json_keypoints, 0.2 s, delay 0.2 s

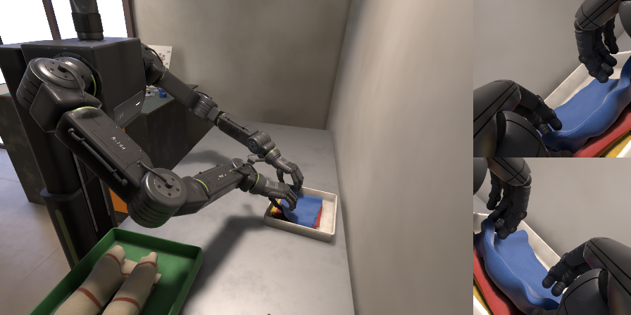R 603 -39 853, 39 6 -92, 92 0 39, 23, tips 13 21 104, 18 57 105, 3 57 105, -10 58 102, -23 59 92. L 631 53 853, 29 -27 -92, -77 50 -40, 22, tips 13 -22 104, 18 -57 105, 3 -57 105, -10 -57 102, -23 -59 92. Base. Camera 484 -719 1383, -5 88 -48, 100 7 3
{"right": {"points": [555.4, -46.4, 962.6, 583.2, -39.3, 844.1, 622.3, -39.5, 860.9], "thumb": [12.9, 21.5, 104.1], "index": [17.5, 56.6, 105.3], "middle": [3.4, 56.6, 105.1], "ring": [-10.2, 57.6, 101.7], "little": [-22.8, 58.9, 92.0]}, "left": {"points": [595.3, 85.6, 963.3, 614.4, 63.7, 845.0, 646.9, 42.5, 861.7], "thumb": [12.8, -22.1, 104.5], "index": [17.7, -56.8, 105.3], "middle": [3.3, -57.0, 105.0], "ring": [-10.3, -56.9, 101.7], "little": [-23.0, -58.9, 91.8]}, "base": [0.0, 0.0, 0.000]}

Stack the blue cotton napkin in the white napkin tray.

{"right": {"points": [555.1, -46.1, 976.9, 582.5, -39.0, 858.3, 622.2, -39.2, 875.4], "thumb": [12.8, 21.1, 104.8], "index": [17.1, 57.3, 105.2], "middle": [3.5, 56.9, 105.8], "little": [-22.7, 59.0, 92.0]}, "left": {"points": [594.4, 86.2, 977.4, 613.6, 64.3, 859.1, 645.9, 43.1, 875.7], "thumb": [12.7, -22.3, 104.5], "index": [17.8, -57.6, 104.8], "middle": [3.4, -57.1, 105.0], "ring": [-10.3, -57.0, 101.6], "little": [-22.9, -58.7, 91.8]}, "base": [0.1, -0.2, 0.000]}
